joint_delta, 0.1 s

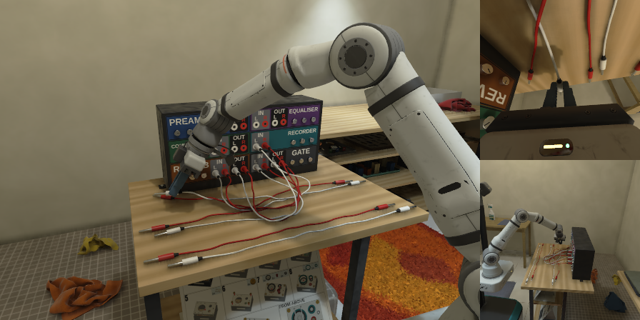R joints -34 33 86 35 44 -73, 592 446 67, 6 53 -84, -99 10 -1, 12. Torso joints 300. Base. Camera -156 487 422, 90 -27 -35, -29 -96 -1

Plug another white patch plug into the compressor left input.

R474408579425431706488 B500500500
